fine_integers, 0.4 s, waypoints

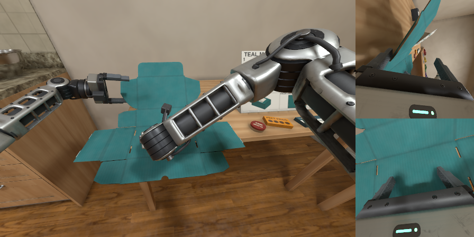R 453 5 798, 74 0 -67, -1 -100 0, 110. L 617 145 923, 23 -96 -18, -32 -25 91, 110. Base. Head -7 36. Camera 126 -10 1120, 80 -10 -59, -12 -99 0
45266,549,79810,28706,-104,12714,11000,61667,14476,92261,17701,-1269,4529,11000,0,0,0,-1216,6316

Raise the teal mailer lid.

45136,391,78642,28919,-117,12203,11000,53081,14302,92867,16653,-6595,6354,10978,-15,-2,-2,-1186,6313
